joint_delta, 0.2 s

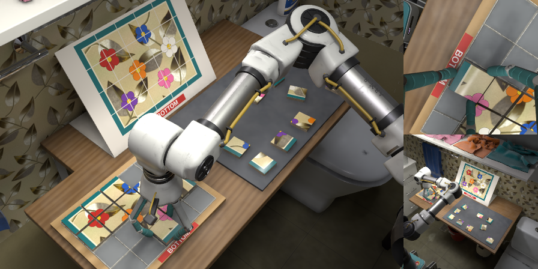R joints 118 21 -100 112 106 -80 95, 524 35 32, 0 0 -100, 99 -11 0, 55, tips 0 -30 199, 30 17 200, -31 18 200. Torso joints 246. Base. Camera 204 388 859, 36 -56 -74, -84 -55 1

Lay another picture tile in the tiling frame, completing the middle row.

R494499496502492505503485t500501500i495499499m506498499 B500500500
